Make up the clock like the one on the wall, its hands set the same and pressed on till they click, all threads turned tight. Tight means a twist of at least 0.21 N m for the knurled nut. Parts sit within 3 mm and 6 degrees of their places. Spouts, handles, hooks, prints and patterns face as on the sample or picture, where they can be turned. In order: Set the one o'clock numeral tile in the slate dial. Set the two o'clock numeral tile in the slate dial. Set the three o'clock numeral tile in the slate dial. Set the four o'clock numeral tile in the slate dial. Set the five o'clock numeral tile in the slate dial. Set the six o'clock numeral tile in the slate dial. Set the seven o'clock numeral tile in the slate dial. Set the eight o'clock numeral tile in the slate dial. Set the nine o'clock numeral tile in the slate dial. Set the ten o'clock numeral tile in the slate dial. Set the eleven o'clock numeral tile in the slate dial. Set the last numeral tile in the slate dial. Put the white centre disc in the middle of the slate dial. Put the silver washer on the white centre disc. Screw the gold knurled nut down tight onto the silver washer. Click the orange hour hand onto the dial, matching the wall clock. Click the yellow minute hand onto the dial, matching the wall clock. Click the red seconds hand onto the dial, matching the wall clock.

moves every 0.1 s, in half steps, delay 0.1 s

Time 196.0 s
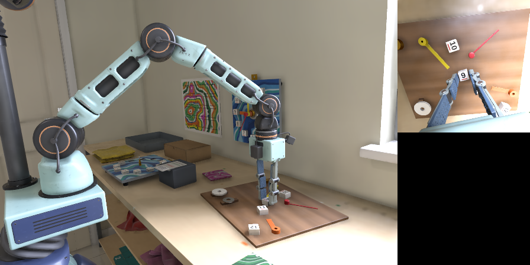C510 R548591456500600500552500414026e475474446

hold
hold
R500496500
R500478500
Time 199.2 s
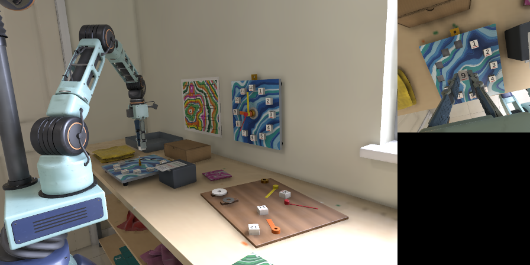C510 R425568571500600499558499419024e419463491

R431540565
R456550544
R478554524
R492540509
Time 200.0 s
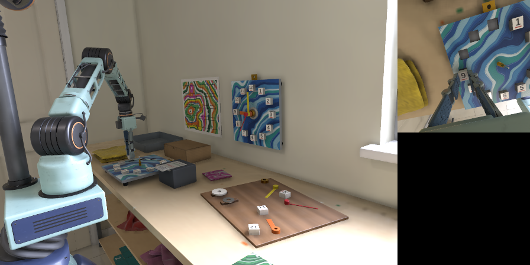C510 R408582586500600500559500419024e412477506

hold
R500506500
R500514500
R500516500
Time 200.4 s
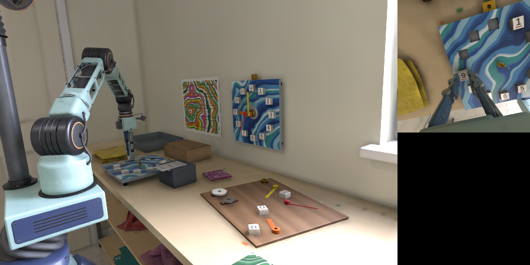C510 R408583586500600500559500419024e412478506

R500512500
R501508498
R501508498
R500516500
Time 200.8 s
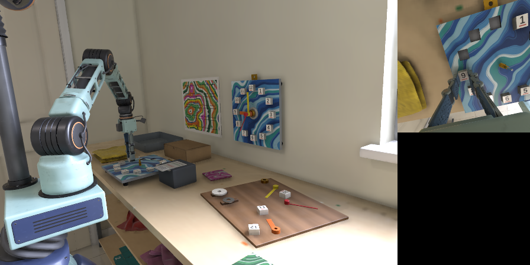C510 R408586586500600500559500419024e412479506

R500526500
R500534500
R501532498
R501534498
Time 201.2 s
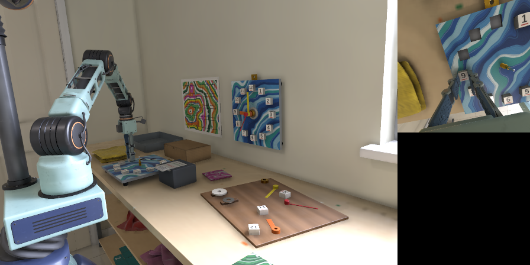C510 R408587586500600500559500419024e412480507

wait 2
R501516498
R501502498500500500512
R501500498
hold
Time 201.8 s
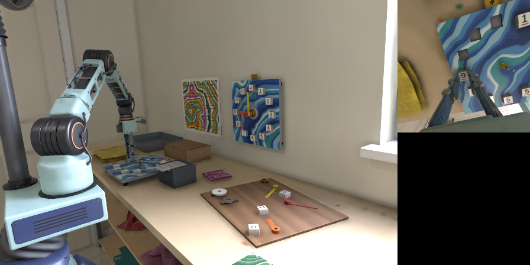C510 R408587586500600500559500419024e412479507

hold
R499494502
R500476500
R504454498
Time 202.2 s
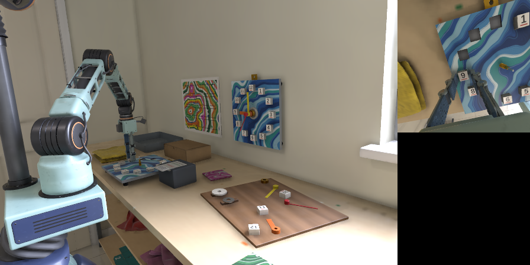C510 R408586586500600500559500419036e412479506

R522436482
R546432465
R575446443
R595468428497502500500
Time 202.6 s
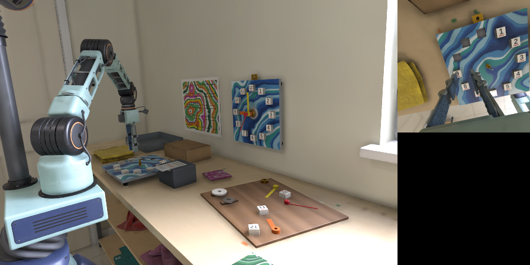C510 R415573581500600501559501419036e414471500

R607484420
R605496418
R604500420
R608500418
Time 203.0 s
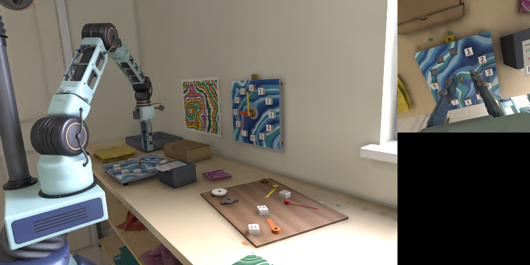C510 R438570563500600500558500419036e423461488

R607500417
R607500417500502500500
R606500421
R607500420
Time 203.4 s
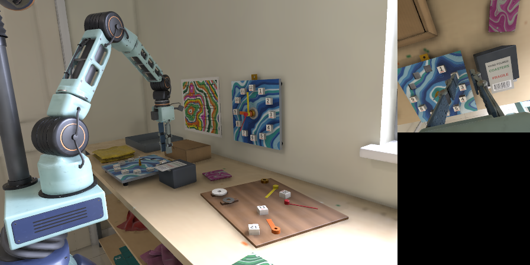C510 R462570546500600501557501418036e430456477

R605500418
R607500417
R608500418498502499500
R607500420
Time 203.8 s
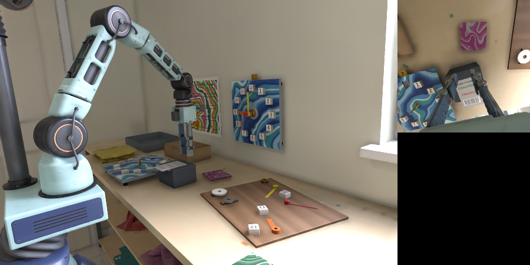C510 R482570530500600501557501418036e438455469

R605500418
R605500418
R605502418
R607502420
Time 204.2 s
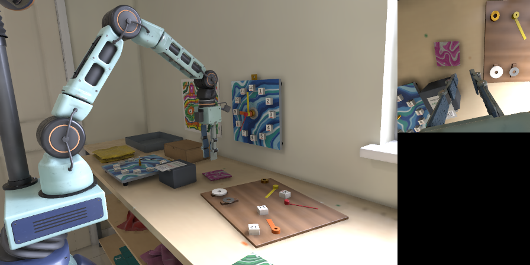C510 R509570510500600500557501418036e447457464

R608500418498502499500
R604500420
R605500418
R607502417
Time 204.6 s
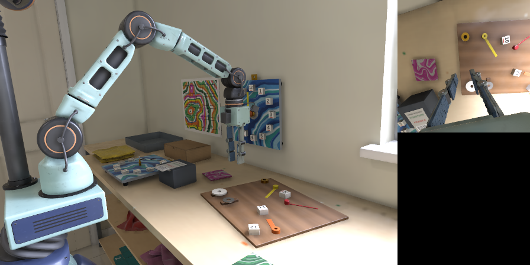C510 R532570493499600500556500417036e459463459

R605506418
R602512423
R593526431
R575538443
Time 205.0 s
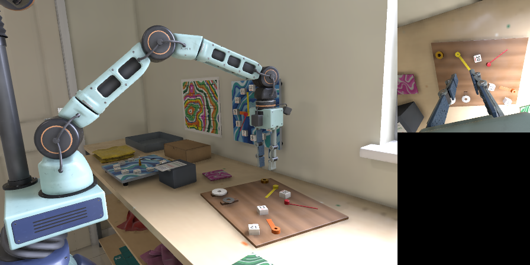C510 R555571475499600500556500417036e473474453

R550548461500502497500
R529550477
R512540492
R504526498
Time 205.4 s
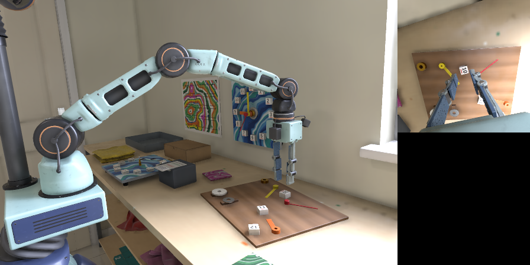C510 R565581468500600500555500417036e482486450

R502512501
R502502501500500500500
R499500502
hold
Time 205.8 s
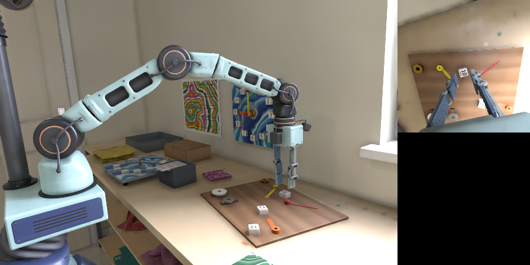C510 R565584468500600500555500417036e483488450

hold
R500510500
R500520500
R499526502
R499526502
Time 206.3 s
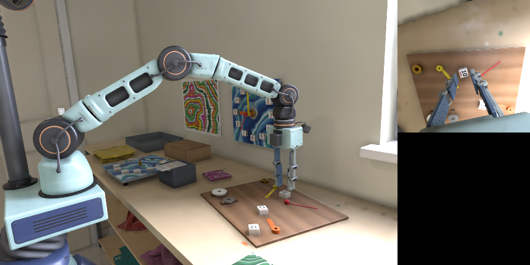C510 R565586468500600500555500417036e484489450

R500522500500498500500
R500514500
R500506500
R500502500500500500463
